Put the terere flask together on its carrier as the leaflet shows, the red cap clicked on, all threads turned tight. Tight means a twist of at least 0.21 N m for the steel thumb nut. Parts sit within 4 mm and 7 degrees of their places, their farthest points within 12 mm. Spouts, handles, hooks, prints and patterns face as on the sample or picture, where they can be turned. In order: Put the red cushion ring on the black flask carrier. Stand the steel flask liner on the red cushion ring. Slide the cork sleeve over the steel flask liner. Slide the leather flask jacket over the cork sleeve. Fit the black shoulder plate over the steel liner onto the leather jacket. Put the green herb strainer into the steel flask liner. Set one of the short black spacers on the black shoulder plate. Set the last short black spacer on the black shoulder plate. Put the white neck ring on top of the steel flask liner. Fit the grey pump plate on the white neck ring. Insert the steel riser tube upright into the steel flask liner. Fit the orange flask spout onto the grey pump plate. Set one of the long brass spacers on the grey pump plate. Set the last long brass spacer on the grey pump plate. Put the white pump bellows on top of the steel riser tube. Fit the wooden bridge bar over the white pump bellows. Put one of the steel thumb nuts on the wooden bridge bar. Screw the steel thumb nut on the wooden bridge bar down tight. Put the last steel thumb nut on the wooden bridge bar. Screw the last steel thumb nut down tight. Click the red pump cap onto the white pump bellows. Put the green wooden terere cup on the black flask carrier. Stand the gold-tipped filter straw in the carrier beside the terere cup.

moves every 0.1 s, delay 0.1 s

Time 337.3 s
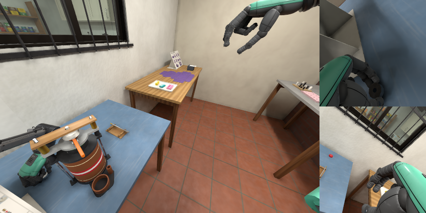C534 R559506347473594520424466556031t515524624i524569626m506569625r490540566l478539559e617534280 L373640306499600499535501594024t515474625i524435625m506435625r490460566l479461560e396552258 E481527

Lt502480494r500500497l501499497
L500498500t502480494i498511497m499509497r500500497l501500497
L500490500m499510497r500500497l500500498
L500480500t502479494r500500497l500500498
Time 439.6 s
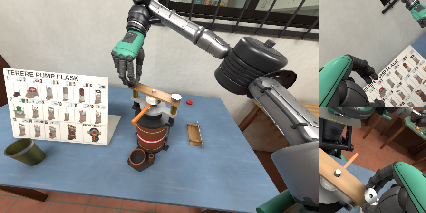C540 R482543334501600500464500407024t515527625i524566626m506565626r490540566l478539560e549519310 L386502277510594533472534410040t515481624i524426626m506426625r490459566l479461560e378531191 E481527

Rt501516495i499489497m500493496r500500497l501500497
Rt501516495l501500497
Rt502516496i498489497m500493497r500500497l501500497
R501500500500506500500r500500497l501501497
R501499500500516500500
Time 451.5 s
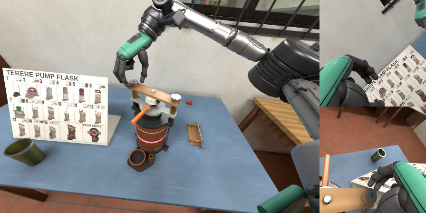C540 R482544333500600500419500441039t515520624i523573625m506574625r490540566l479540559e570518308 L386501277509594533472534410040t515481624i524426626m506426625r490459566l479461560e377531191 E481527

R499501500500458500500
R499500500500469499500
R500500500500483499500
hold
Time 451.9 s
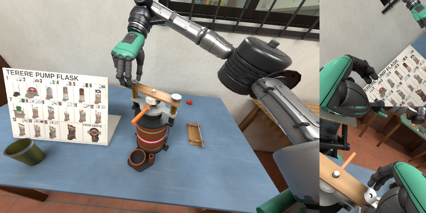C540 R482544333500600499462499408039t515520624i523573625m506574625r490540566l479540559e552519310 L386502277509594533472534410040t515481624i524426626m506426625r490459566l479461560e378531191 E481527

hold
hold
Rt500503500i500498500m500497500
Rt500505500i500496500m500495500
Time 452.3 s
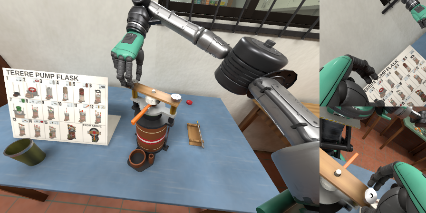C540 R482544334500600499463500407038t515520624i523573625m506573625r490540566l479540559e549519310 L386501277509594533472534410040t515481624i524426626m506426625r490459566l479461560e377531191 E481527

Ri500496500
Rt500504500i500496500m500495500
Rt500504500i500496500m500495500
Rt500504500i500496500m500495500
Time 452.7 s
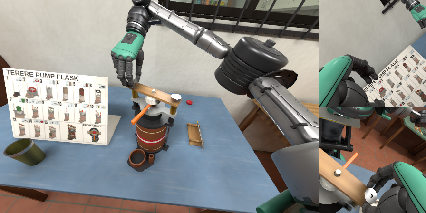C540 R482544334501600499463500407027t515526624i523568625m506567625r490540566l479540559e549518310 L386501277510594533472534410040t515481624i524426626m506426625r490459566l479461560e377531191 E481527

Rt500504500i500496500m501500500
Rt500503499i500499500m500498499
Rt501512497i499496499m500494498r500500497l500500498
Rt501518494i499492497m499490496
R500499500500501500500t501517495r500500497l501500497
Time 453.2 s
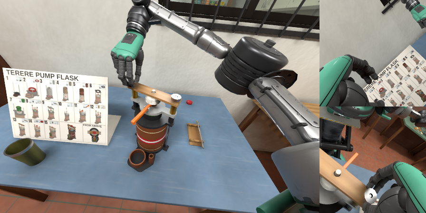C540 R482544334501600499463500407023t515528624i523566625m506566625r490540565l479540558e549518310 L386501277510594533472534410040t515481624i524426626m506426625r490459566l479461560e377531191 E481527

R500499499501511500500t501517495i499491497m500490496r500500497
R501499499501523500500i499491498r500500497l501501498
R501499500500537500500t501518495r500500497l500500498e542498498
R501499500500548500500r500500497l500500498
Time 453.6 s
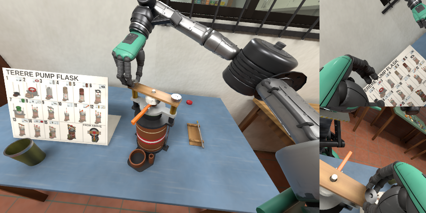C540 R482544333501600500443501418022t515528624i524565625m506565625r490540561l479540555e555519310 L386501277510594533472534410040t515481624i524426626m506426625r490459566l479461560e378531191 E481527

R501499499500553500500t502520493i498491497m499489496l500500498
R501499499500554501500r500501497l500501498e549490487
R501499499500555501500l500501498
R501499499500555501500t503520494l500501498
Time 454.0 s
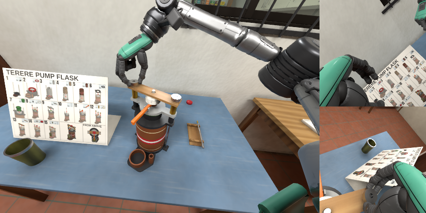C540 R482544333501600500402501479021t515529624i523565625m506565625r490541558l478541553e575517306 L386502277510594533472534410040t515481624i524426626m506426625r490459566l479461560e377531191 E481527

R500499499500555501500e520477483
R500499499501554500500r500501499l500501499
R500499498501554500500
R499499498500555500500e485467489
